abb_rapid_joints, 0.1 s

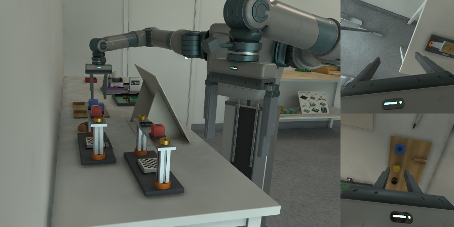R joints 85 120 -94 114 -90 82 -58, 216 -694 81, 0 1 -100, 79 -61 0, 52. L joints 95 29 -84 56 -91 100 13, 772 299 213, 0 1 -100, -23 -97 -1, 128. Torso joints 680. Base. Camera 1401 563 427, -80 -55 -24, -57 82 5
T_ROB_R: MoveAbsJ [85.1,120.1,-93.6,113.8,-90.5,81.5,-58.5], vmax, fine, tool0;
T_ROB_R: g_MoveTo 51.9;
T_ROB_L: MoveAbsJ [95.5,29.0,-84.0,55.5,-91.2,99.9,13.3], vmax, fine, tool0;
T_ROB_L: g_MoveTo 127.7;
Set_torso [680.3];
Set_base [0.0,0.0,0.0];

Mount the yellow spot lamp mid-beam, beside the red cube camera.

T_ROB_R: MoveAbsJ [85.6,120.0,-94.8,113.9,-91.3,80.9,-58.2], vmax, fine, tool0;
T_ROB_L: MoveAbsJ [95.4,29.1,-84.0,55.6,-91.2,99.8,13.4], vmax, fine, tool0;
Set_torso [681.3];
